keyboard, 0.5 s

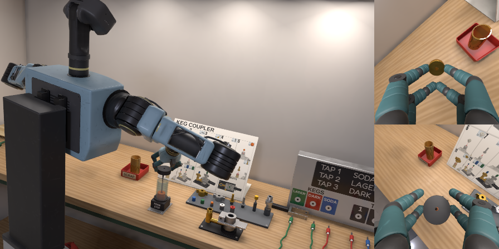R -22 678 1438, -22 77 60, 94 0 34, 46, tips 19 -31 131, 19 31 131, -19 33 131, -19 -33 131. L -324 705 1723, 24 82 52, 54 33 -77, 23, tips 19 19 131, 19 -20 131, -19 -6 127, -19 5 127. Base. Camera 1730, 4 33 94, 99 -11 0

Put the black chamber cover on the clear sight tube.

R> a2 f21 middle 0 -1 -1 ring 0 1 0 L> x15
